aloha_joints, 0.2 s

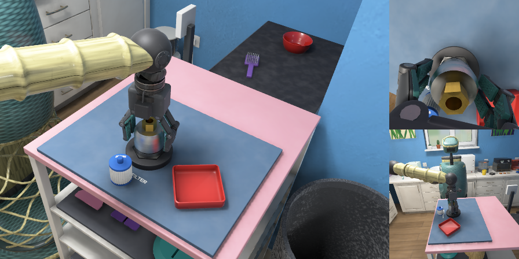R joints 122 31 72 110 115 81 -32, 639 -11 930, 0 0 -100, 96 27 0, 88. Torso joints 442. Camera 1024 -532 1531, -34 67 -66, 85 52 8
[2.126, 0.535, 1.256, 1.928, 2.015, 1.407, -0.560, 0.79, 0.442]

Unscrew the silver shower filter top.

[2.174, 0.521, 1.199, 1.929, 2.049, 1.363, -0.126, 0.79, 0.442]
